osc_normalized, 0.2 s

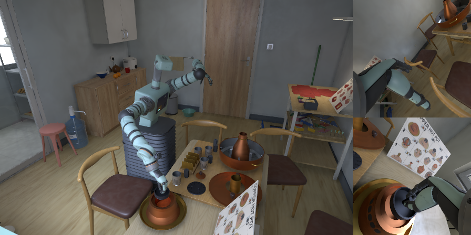R 477 -722 888, 0 1 -100, 90 -44 0, 5, tips 12 28 104, 18 47 106, 3 45 105. L 350 445 1103, 0 0 -100, -100 9 0, 81, tips 13 10 103, 18 -89 104, 3 -90 105. Base. Camera 876 -1447 1658, -36 83 -42, 92 39 -1

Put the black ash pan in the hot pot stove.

[-0.001, -0.032, -0.121, 0.000, 0.002, -0.010, 1.00, 0.000, 0.000, 0.000, 0.000, 0.000, 0.000, 0.000, 0.000, 0.000, 0.000, 0.000, 0.000, 0.000, 0.000, 0.000, -1.00, 0.000, 0.000, 0.000, 0.000, 0.000, 0.000, 0.000, 0.000, 0.000, 0.000, 0.000, 0.000]
